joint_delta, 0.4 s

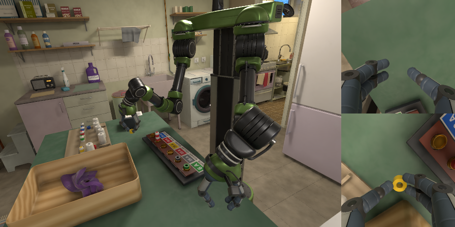R joints -18 22 108 -38 -107 -133, 571 -129 109, 0 0 -100, -67 74 0, 16, tips 0 -16 145, 12 16 146, -12 17 146. L joints 33 34 89 39 -104 125, 599 471 113, 0 0 -100, 77 -63 0, 30, tips 0 24 145, 12 -23 147, -12 -23 147. Torso joints 593. Base. Camera 902 685 529, -55 -74 -38, -78 62 -7

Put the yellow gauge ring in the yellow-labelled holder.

R361473542494482501485t500507497i500495498m500495498 Lt500500501i500500500m500500500 B500500500
